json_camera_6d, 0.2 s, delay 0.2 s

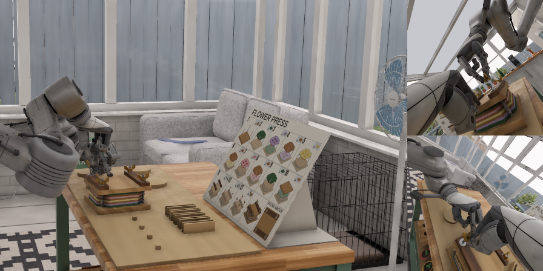R -295 70 1727, 1 96 27, 55 -23 80, 0, tips 18 45 134, 18 58 135, 7 49 68, -11 46 60. L -262 106 1777, 52 72 -46, -43 69 59, 0, tips 23 -48 87, 18 -53 135, 6 -47 81, -10 -43 72. Base. Camera 526, 3 -98 -19
{"right": {"position": [-0.295, 0.070, 1.727], "rotation": [-0.835, -0.141, 0.532, 0.551, -0.225, 0.804], "gripper": 0.000, "thumb": [0.018, 0.045, 0.134], "index": [0.018, 0.058, 0.135], "middle": [0.007, 0.049, 0.068], "ring": [-0.011, 0.046, 0.060]}, "left": {"position": [-0.262, 0.106, 1.777], "rotation": [-0.735, 0.112, -0.669, -0.430, 0.685, 0.588], "gripper": 0.000, "thumb": [0.023, -0.048, 0.087], "index": [0.018, -0.053, 0.135], "middle": [0.006, -0.047, 0.081], "ring": [-0.010, -0.043, 0.072]}, "base": [0.000, 0.000, 0.000]}

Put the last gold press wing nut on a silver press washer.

{"right": {"position": [-0.295, 0.071, 1.729], "rotation": [-0.834, -0.145, 0.533, 0.552, -0.230, 0.802], "gripper": 0.000, "thumb": [0.020, 0.071, 0.122], "index": [0.022, 0.032, 0.122], "middle": [0.007, 0.048, 0.068], "ring": [-0.011, 0.046, 0.061]}, "left": {"position": [-0.262, 0.116, 1.778], "rotation": [-0.735, 0.109, -0.669, -0.438, 0.676, 0.593], "gripper": 0.000, "thumb": [0.022, -0.048, 0.086], "index": [0.022, -0.032, 0.126], "middle": [0.006, -0.047, 0.081], "ring": [-0.011, -0.044, 0.072]}, "base": [0.000, 0.000, 0.000]}
